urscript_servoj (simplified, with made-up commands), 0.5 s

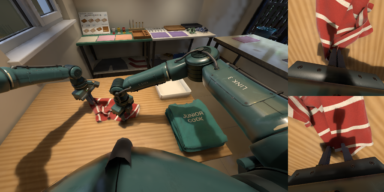R joints 90 4 -114 83 -87 67 30, 438 31 828, 0 0 -100, 75 -66 0, 34. L joints 95 30 -122 68 111 -64 96, 560 224 844, -2 -7 -100, -91 42 -1, 2. Torso joints 387. Base. Head -10 46. Camera 109 -14 1315, 68 -12 -72, -17 -99 0
right: servoj([1.5764, 0.0749, -1.9868, 1.4505, -1.5154, 1.1612, 0.5164])
right: rq_move(177)
left: servoj([1.6557, 0.5317, -2.1262, 1.1928, 1.9292, -1.1132, 1.6771])
left: rq_move(250)
set_torso([0.387])
set_base([0.000, 0.000, 0.0000])
set_head([-0.1734, 0.8045])

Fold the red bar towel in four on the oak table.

right: servoj([1.5578, 0.0739, -1.9960, 1.4318, -1.5247, 1.1498, 0.5040])
right: rq_move(204)
left: servoj([1.6559, 0.5318, -2.1263, 1.1929, 1.9293, -1.1131, 1.6783])
left: rq_move(253)
set_base([0.000, 0.000, -0.0001])
